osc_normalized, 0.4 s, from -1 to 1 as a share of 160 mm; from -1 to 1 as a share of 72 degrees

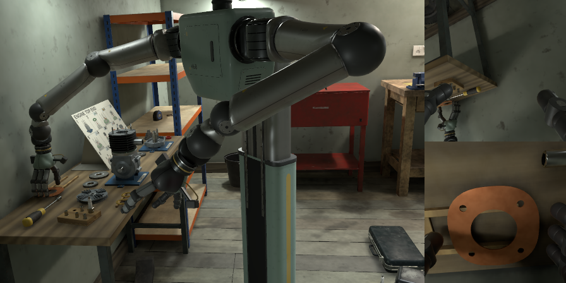R 558 -536 31, 1 0 -100, 66 75 1, 105, tips 0 -62 145, 23 61 147, 0 61 147, -23 61 147. L 472 233 203, 46 -54 -71, 88 38 28, 85, tips 0 52 145, 23 -103 129, 0 -51 147, -23 -102 129. Base. Camera 792 1063 596, -52 -81 -27, -84 55 -5

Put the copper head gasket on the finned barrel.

[0.005, -0.003, -0.066, 0.000, 0.001, 0.007, -0.68, 0.000, 0.000, 0.000, 0.000, 0.000, 0.000, 0.000, 0.000, 0.000, 0.000, 0.000, 0.000, 0.000, 0.000, 0.000, 0.000, 0.000, 0.000, -0.36, 0.000, 0.000, 0.000, 0.000, 0.000, 0.000, 0.000, 0.000, 0.000, 0.000, 0.000, 0.000, 0.000, 0.000, 0.000]
